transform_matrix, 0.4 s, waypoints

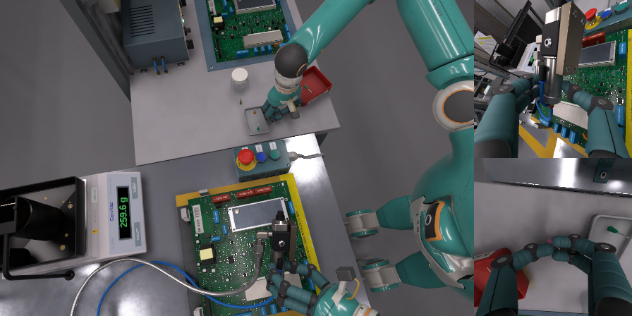R 383 -421 -16, -1 1 -100, 99 14 -1, 0, tips 0 -8 129, 12 7 130, -12 5 129. L 507 -11 141, 63 -64 -45, -72 -24 -65, 22, tips 0 20 145, 12 -19 146, -12 -19 146. Camera 571 -29 737, -4 -35 -93, -98 19 -3
right matrix: -0.142 0.990 -0.012 0.383 0.990 0.143 0.010 -0.421 0.012 -0.011 -1.000 -0.016; gripper: 0.000; thumb: 0.000 -0.008 0.129; index: 0.012 0.007 0.130; middle: -0.012 0.005 0.129
left matrix: -0.307 -0.717 0.626 0.507 -0.733 -0.242 -0.636 -0.011 0.607 -0.654 -0.451 0.141; gripper: 0.022; thumb: 0.000 0.020 0.145; index: 0.012 -0.019 0.146; middle: -0.012 -0.019 0.146

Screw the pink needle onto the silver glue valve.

right matrix: -0.142 0.990 -0.011 0.383 0.990 0.142 0.010 -0.421 0.012 -0.010 -1.000 -0.016; thumb: 0.000 -0.006 0.127; index: 0.012 0.005 0.129
left matrix: -0.260 -0.703 0.662 0.511 -0.769 -0.264 -0.582 -0.010 0.584 -0.661 -0.471 0.139; gripper: 0.008; thumb: 0.000 -0.008 0.131; index: 0.012 0.000 0.139; middle: -0.012 0.005 0.135
